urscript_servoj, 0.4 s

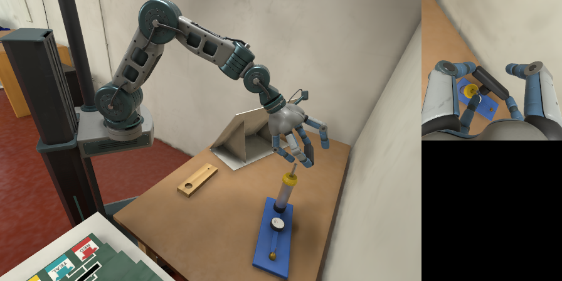R joints 92 -64 25 96 12 15 99, 533 -506 1024, 50 -50 -70, -71 -70 0, 96, tips 0 -57 158, 52 0 158, 0 58 158, -52 0 158. Torso joints 586. Base. Camera 34 -854 1372, 38 75 -54, 91 -41 8
servoj([1.6083, -1.1083, 0.4301, 1.6725, 0.2118, 0.2636, 1.7202])
rq_move(102)
set_thumb([0.000, -0.057, 0.158])
set_index([0.052, 0.000, 0.158])
set_middle([0.000, 0.058, 0.158])
set_ring([-0.052, 0.000, 0.158])
set_torso([0.586])
set_base([0.000, 0.000, 0.0000])

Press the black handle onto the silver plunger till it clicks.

servoj([1.6100, -1.1112, 0.4397, 1.6852, 0.2101, 0.2421, 1.7244])
rq_move(126)
set_thumb([0.000, -0.053, 0.158])
set_index([0.051, 0.000, 0.157])
set_middle([0.000, 0.052, 0.158])
set_ring([-0.051, 0.000, 0.158])
set_base([0.000, 0.000, 0.0002])
